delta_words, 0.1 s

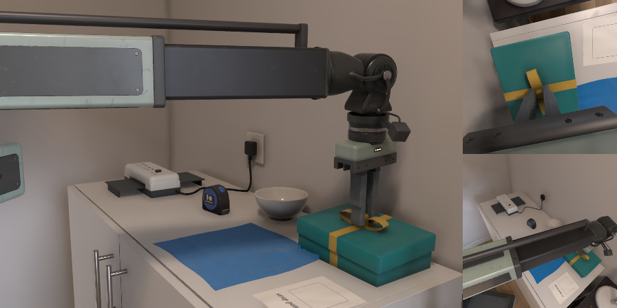R 240 249 776, 3 100 8, -83 7 -55, 16. Camera 330, 0 17 99, 100 0 0

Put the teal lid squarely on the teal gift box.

R right 1 away 4 tipaway 0 close 3
